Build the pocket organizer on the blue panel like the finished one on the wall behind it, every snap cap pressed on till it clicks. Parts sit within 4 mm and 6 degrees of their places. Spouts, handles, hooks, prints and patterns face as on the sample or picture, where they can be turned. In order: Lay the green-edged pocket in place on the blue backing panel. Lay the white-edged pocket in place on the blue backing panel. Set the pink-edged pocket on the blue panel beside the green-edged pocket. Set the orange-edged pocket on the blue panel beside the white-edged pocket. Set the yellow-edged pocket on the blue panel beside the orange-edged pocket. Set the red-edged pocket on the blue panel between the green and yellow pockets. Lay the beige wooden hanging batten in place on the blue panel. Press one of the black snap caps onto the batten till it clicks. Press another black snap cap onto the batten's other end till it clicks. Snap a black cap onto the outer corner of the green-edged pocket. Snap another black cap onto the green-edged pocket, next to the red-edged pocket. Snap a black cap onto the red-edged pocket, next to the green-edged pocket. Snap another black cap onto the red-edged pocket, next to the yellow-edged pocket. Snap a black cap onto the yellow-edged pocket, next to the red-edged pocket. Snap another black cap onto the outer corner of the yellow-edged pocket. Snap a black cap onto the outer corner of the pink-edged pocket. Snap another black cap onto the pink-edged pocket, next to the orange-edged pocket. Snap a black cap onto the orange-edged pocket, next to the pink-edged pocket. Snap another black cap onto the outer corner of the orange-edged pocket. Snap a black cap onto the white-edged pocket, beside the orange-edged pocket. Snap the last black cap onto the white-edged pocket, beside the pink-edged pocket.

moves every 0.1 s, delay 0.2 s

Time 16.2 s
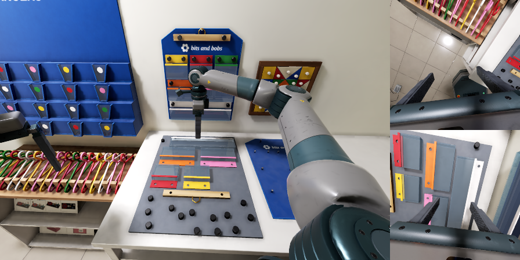C533 R506608411500600500504500600091e579551367 L390584319500600500582500557128e356530242 E465533

R500527511e495509501
R500533511
R501536509
R501533505
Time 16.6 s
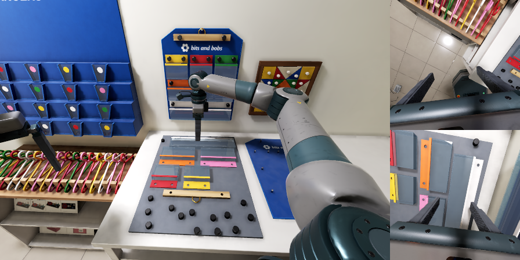C533 R506616414500600500504500600091e577553367 L390584319500600500582500557128e356530242 E465533

R501528502
R500522500
R499518499
R500515498
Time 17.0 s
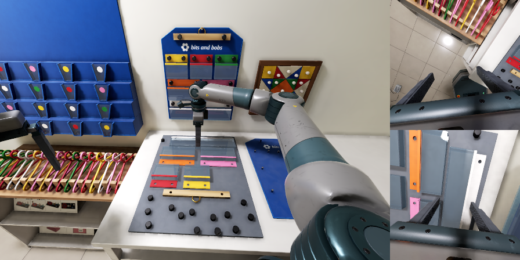C533 R507626416500600500504500600091e577557367 L390584319500600500582500557128e356530242 E465533

R500511498
R500506499
hold
R500500499
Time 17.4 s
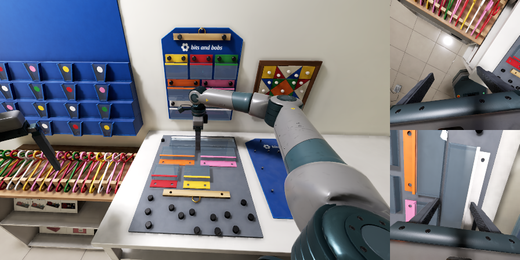C533 R506631416500600500504500600091e577559367 L390584319500600500582500557128e356530242 E465533

R500499499500500500478
hold
hold
hold
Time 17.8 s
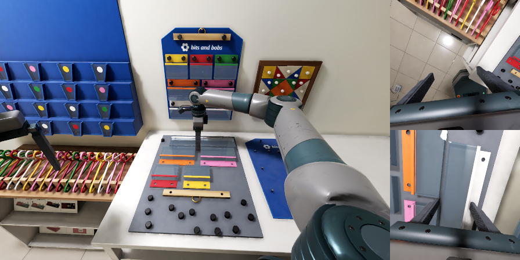C533 R507631416500600500504500600072e577559367 L390584319500600500582500557128e356530242 E465533

hold
R500499498500500500496
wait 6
R500493498
R500485498
R500471499
R502462497
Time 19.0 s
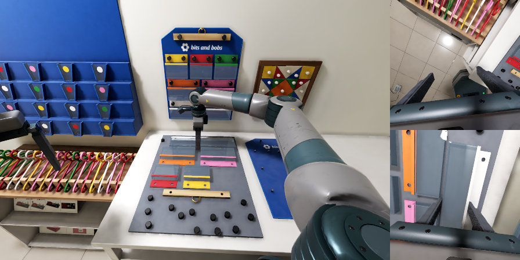C533 R507631416500600500504500600073e577559367 L390584319500600500582500557128e356530242 E465533

R509460491
R519465482
R533475471
R545484461e550494481
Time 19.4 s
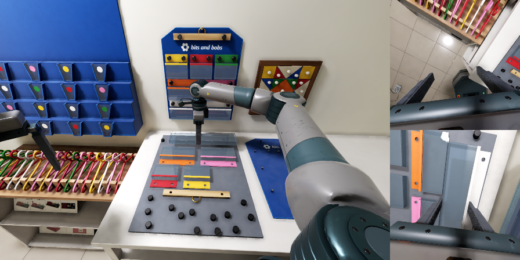C533 R508620414500600500504500600073e580554366 L390584319500600500582500557128e356530241 E465533

R554492455500500500500
R557496451
R558499450
R558500450
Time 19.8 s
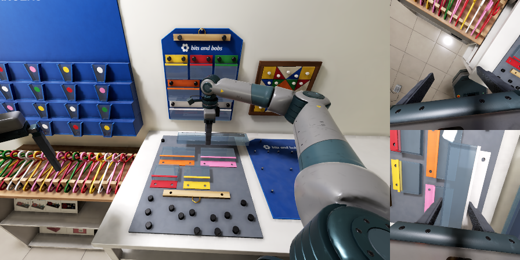C533 R523616402500600501504499600073e599554358 L390585319500600500582500557128e356530242 E465533

R558500450
R558500449
R558500449
R558500449
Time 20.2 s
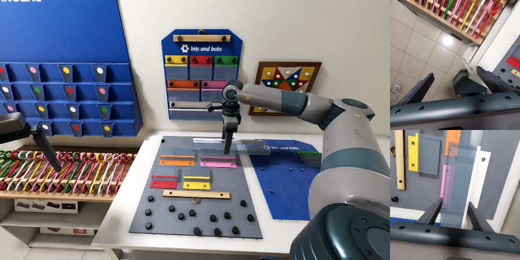C533 R542616386500600501504499600073e619556344 L390585319500600500582500557128e356530242 E465533

R558500450e549505442
R558501450e546507438
R558501450e543509434 Le501503502
R558500450e539507430
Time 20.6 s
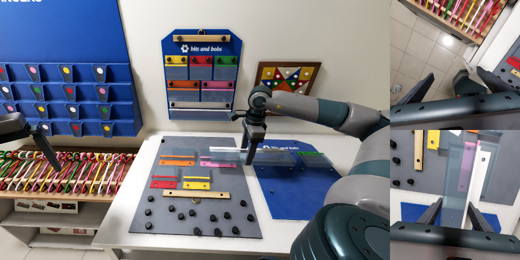C533 R561616370499600501504499600073e636557324 L390584319500600500582500557128e355530242 E465533

R558500449e535508425
R558500449e529509423
R557500450e526509418
R557501451e519510418
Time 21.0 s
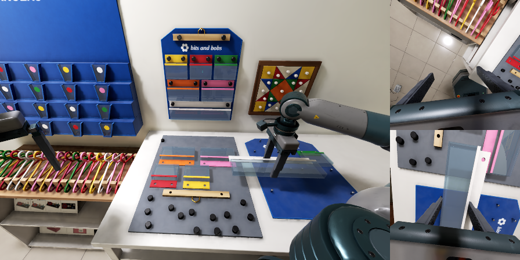C533 R580616354499600501504499600073e649559299 L390584319500600500582500557128e355530242 E465533

R555505452
R551510455
R540517464e503508437
R529522474
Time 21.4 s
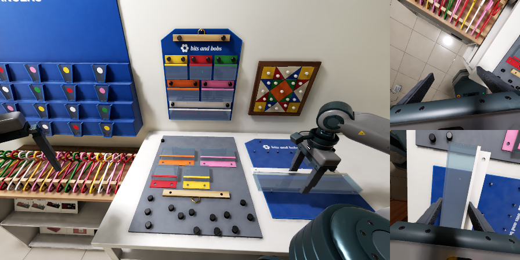C533 R599618338499600501504499600073e654563270 L389584319500600500582500557128e355530242 E465533

R517521485
R508517492
hold
R501503498
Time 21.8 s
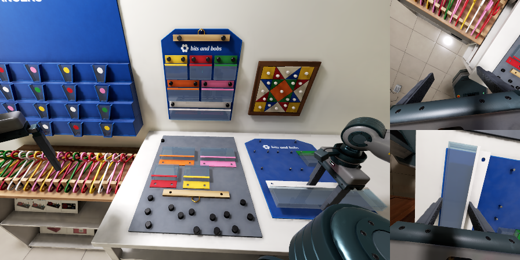C533 R608625330500600500504500600073e654565258 L389584319500600500582500557128e355530243 E465533

R500500499
hold
hold
hold
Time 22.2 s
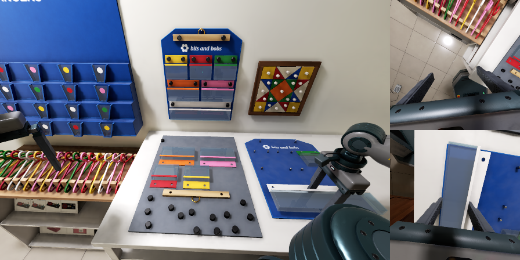C533 R608627329500600500504500600073e654565258 L389584319500600500582500557128e355530243 E465533

hold
hold
R499498500
hold
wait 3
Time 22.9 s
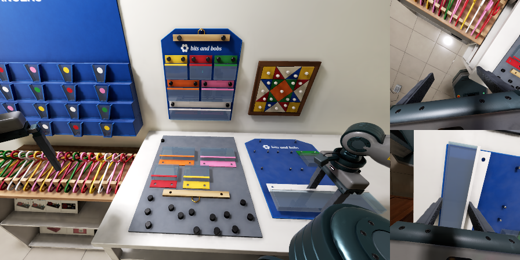C533 R608627330500600500504500600073e654565258 L389584319500600500582500557128e355530243 E465533

R501501497
R501504497
R501508497
R500511497
R500511498e499505501
R500510499e499505502
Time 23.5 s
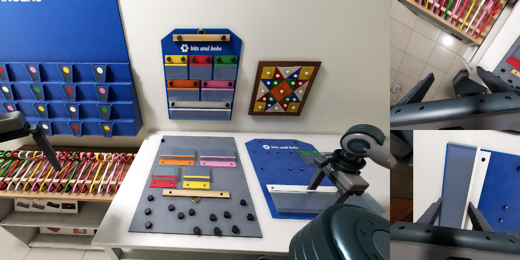C533 R609629329500600500504500600073e654565257 L389584319500600500582500557128e355530243 E465533

R499506499e499504503
hold
hold
hold
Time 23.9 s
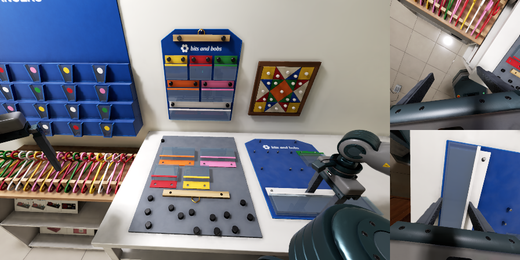C533 R608633329500600500504500600073e654567257 L389584319500600500582500557128e355530243 E465533

R500499499500500500514
hold
hold
hold
